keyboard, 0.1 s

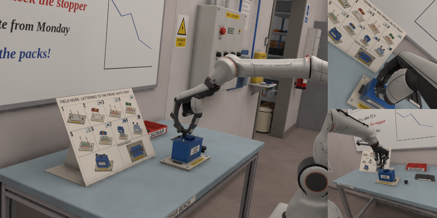R 119 364 1396, 0 100 0, -86 0 51, 19, tips 21 45 176, 34 84 178, 9 88 177, -14 60 80, -31 59 72. Base. Camera 513, 2 21 98, 99 -10 0

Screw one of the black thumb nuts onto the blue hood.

> f1 x15
